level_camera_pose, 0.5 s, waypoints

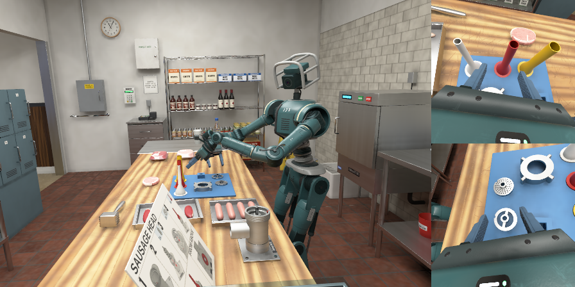R -12 479 1648, 21 71 -68, -96 0 -29, 69. L -149 426 1484, -74 67 7, 10 1 99, 68. Base. Camera 567, -1 21 98, 100 3 0
R497620662521571432404500471069 L463607621426567507510501599068 B500500500

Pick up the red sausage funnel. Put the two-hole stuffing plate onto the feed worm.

L462612623426566510514501599071
